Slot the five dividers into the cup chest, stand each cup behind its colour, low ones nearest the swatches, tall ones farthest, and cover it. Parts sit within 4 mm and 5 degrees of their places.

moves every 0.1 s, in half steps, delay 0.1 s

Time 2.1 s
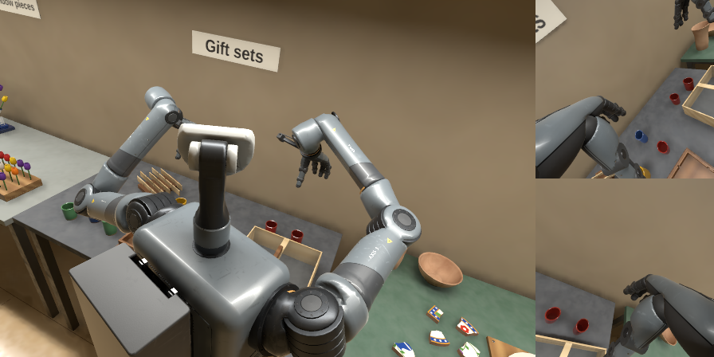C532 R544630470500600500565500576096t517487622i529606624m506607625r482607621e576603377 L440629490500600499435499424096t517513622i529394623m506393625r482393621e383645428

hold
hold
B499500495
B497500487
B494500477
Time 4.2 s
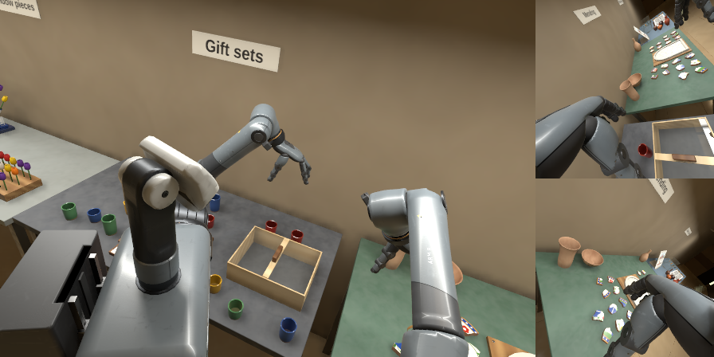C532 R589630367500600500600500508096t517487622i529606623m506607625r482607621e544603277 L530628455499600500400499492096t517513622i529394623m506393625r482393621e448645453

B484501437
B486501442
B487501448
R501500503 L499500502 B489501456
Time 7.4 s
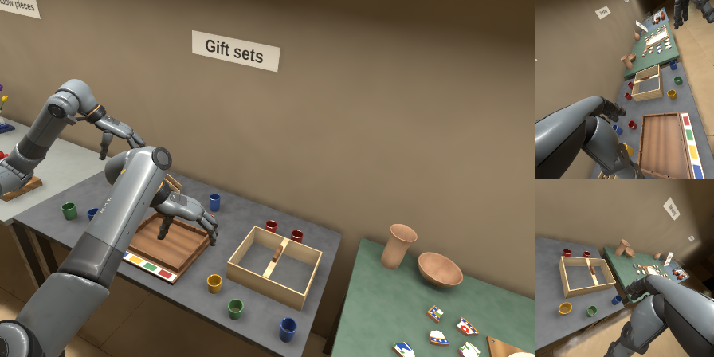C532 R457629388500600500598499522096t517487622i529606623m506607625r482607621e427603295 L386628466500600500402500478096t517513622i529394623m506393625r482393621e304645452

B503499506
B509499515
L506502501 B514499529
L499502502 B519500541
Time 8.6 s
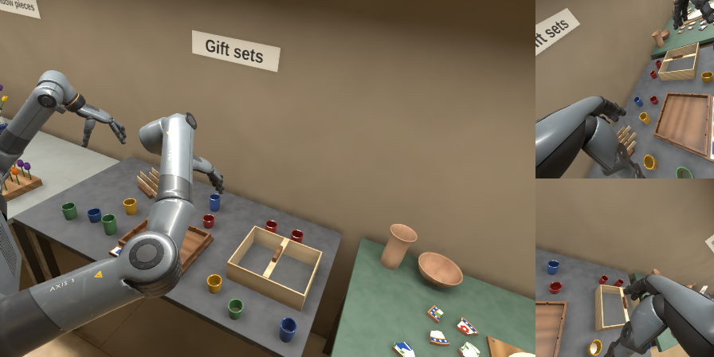C532 R454630446500600500583500556096t517487622i529606623m506607625r482607621e462603353 L359628492500600500417500444096t517513622i529394623m506393625r482393621e286646448

B544504585
B544504583
B543504580
B541504576
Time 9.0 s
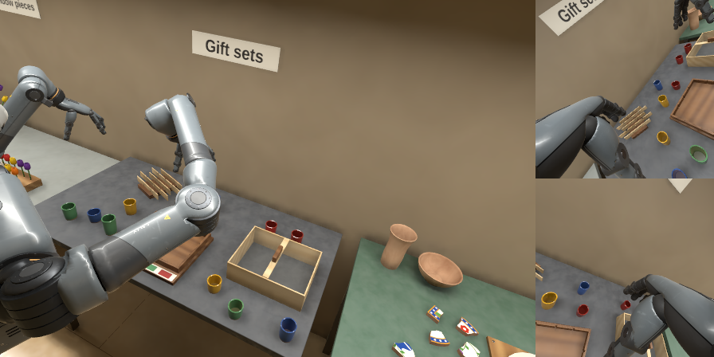C532 R437630485500600500564500577096t517487622i529606623m506607625r482607621e470603393 L333628503500600500436500423096t517513622i529394623m506393625r482393621e277646441

B538504570
B535504562
L499498497 B531503554
L502498496 B526503544
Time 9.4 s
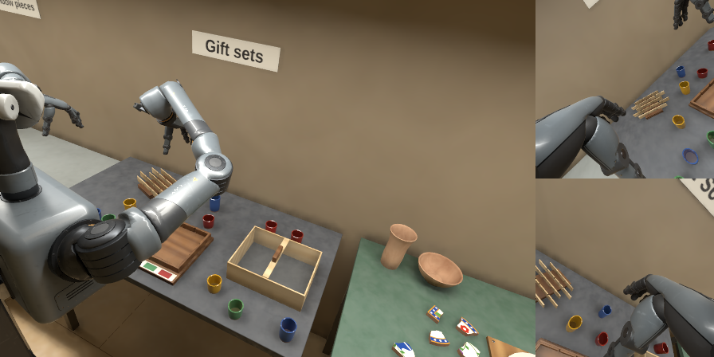C532 R420630507500600500549500587096t517487622i529606623m506607625r482607621e469603426 L315629506500600499451499413096t517513622i529394623m506393625r482393621e270646434

R502498496 B521502535
B516502526
R503498495 L501498498 B511502517
R505498496 L503498499 B506502509
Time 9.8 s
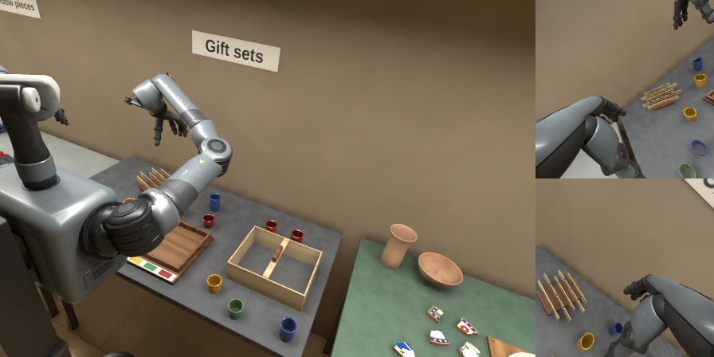C532 R410630519500600500540500592096t517487622i529606623m506607625r482607621e467603440 L305628507500600499460499408096t517513622i529394623m506393625r482393621e268646432

hold
L502498496
hold
hold
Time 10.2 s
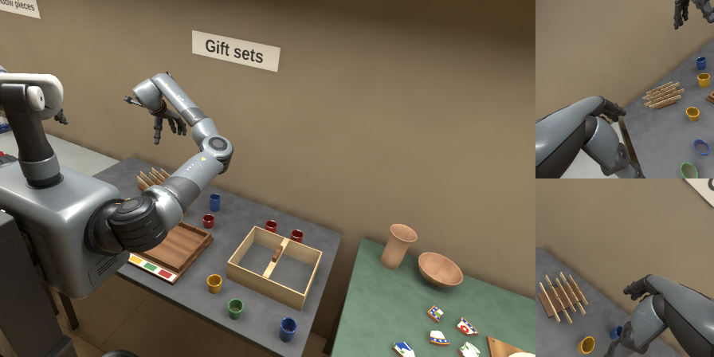C532 R410630519500600500539500592096t517487622i529606623m506607625r482607621e468603441 L305628508500600500461500408096t517513622i529394623m506393625r482393621e268645432

hold
hold
hold
hold
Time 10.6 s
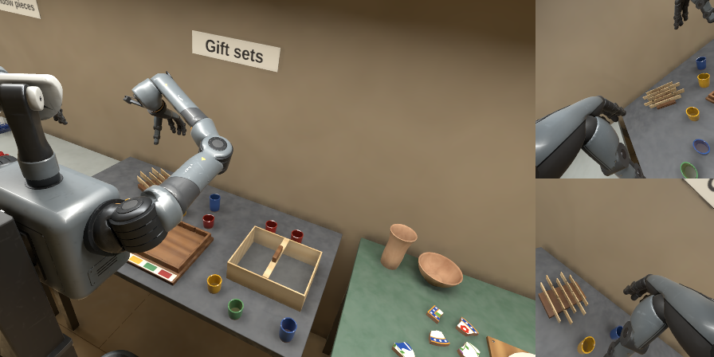C532 R410630520500600500539500592096t517487622i529606623m506607625r482607621e467603441 L304628508500600499461499408096t517513622i529394623m506393625r482393621e268645432

hold
B500500500
hold
Lr501513502
Lr504545493
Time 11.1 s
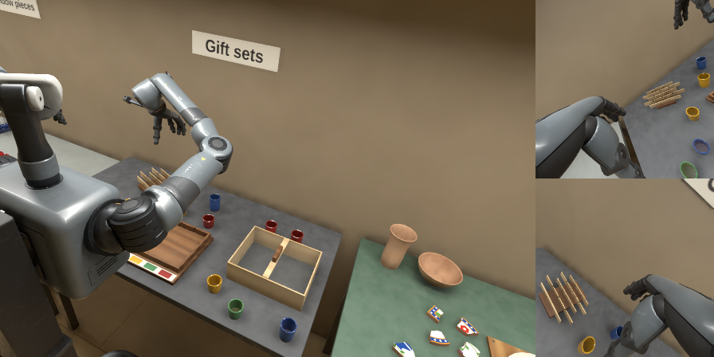C532 R409630520500600500539500592096t517487622i529606623m506607625r482607621e467603441 L304628507500600499461500408096t517513622i529394623m506393625r482393621e268645432

Lr505560469
Lr503547451
Lr501522455
Lr500505476
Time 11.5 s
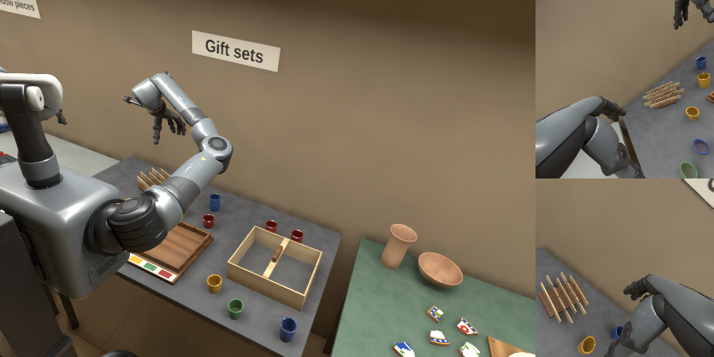C532 R409630520500600500539500592096t517487622i529606623m506607625r482607621e467603441 L304628507500600500461500408096t517513622i529394623m506393625r487458583e268645432

hold
Lr500500497
hold
Rr501487501
Rr503461495
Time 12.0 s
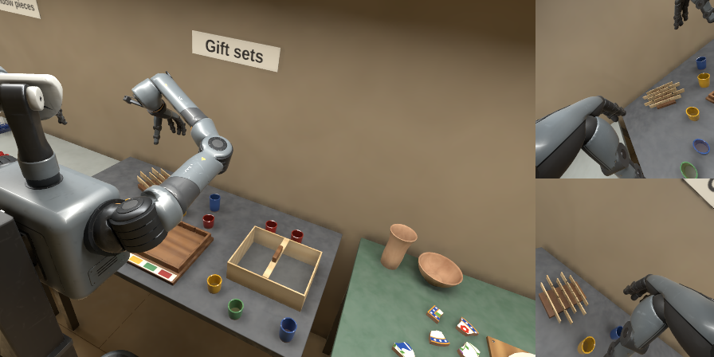C532 R410630520500600500539500592096t517487622i529606623m506607625r482606621e467603441 L304628507500600500461500408096t517513622i529394623m506393625r487460567e268645432

Rr505440469
Rr504450452
Rr501476454
hold
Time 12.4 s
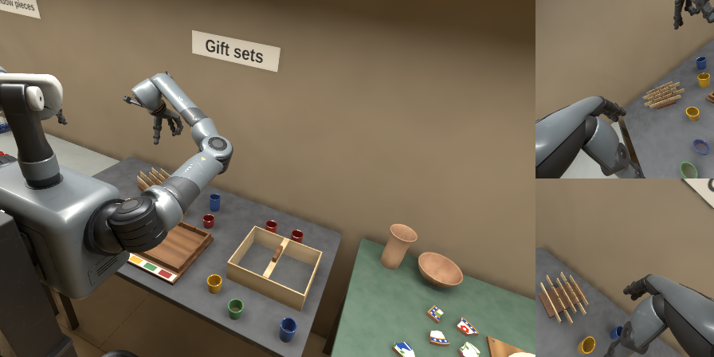C532 R410630520500600500539500592096t517487622i529606623m506607625r487542583e467603441 L304628507500600500461500408096t517513622i529394623m506393625r487460567e268645432

hold
Rr500500497
hold
R498502499499500506500
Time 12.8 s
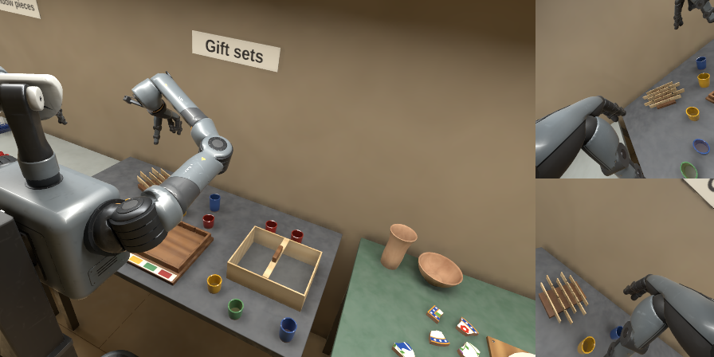C532 R410630520500600500539500592096t517487622i529606623m506607625r487541567e467603441 L304628507500600500461500408096t517513622i529394623m506393625r487460567e268645432

R495506497499500515500
R492510494500502522500
R489512492498502530500e526520489
R485512490498504539500e529526488
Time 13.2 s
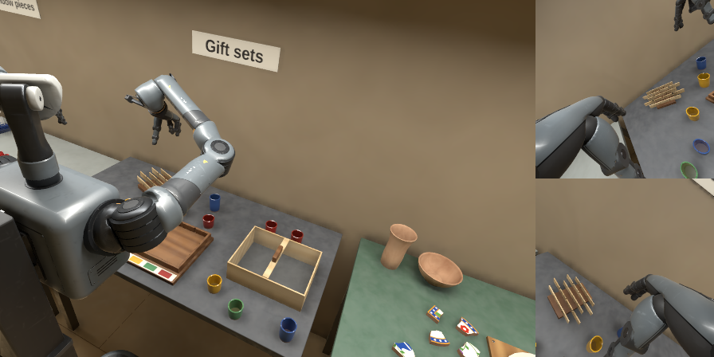C532 R407632519484599499539507592096t517487622i529606623m506607625r487541567e471606440 L304628508500600499461500408096t517513622i529394623m506393625r487460567e268645432

R484508487495506549500e536536483
R484502483493508557500e541544478
R486494479493510566500e545550469
R493484478492516572500e552556462
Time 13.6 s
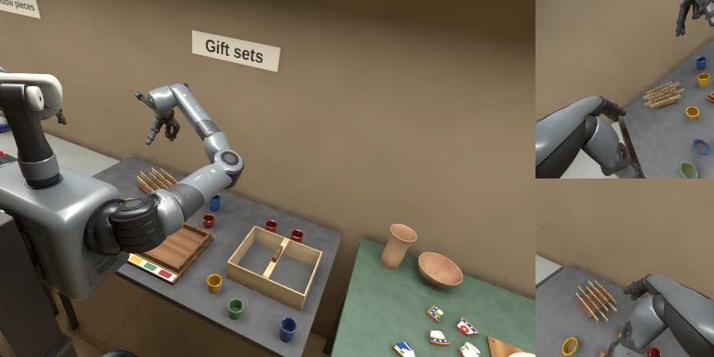C532 R402632516451587498538524589096t517487622i529606623m506607625r487541567e480615435 L304628508500600499461500408096t517513622i529394623m506393625r487460567e268645432

R500470478488520579500e549556458
R512456477485524585500e553558446
R530444477480528591500e549562440
R548436478475530595500e548564430
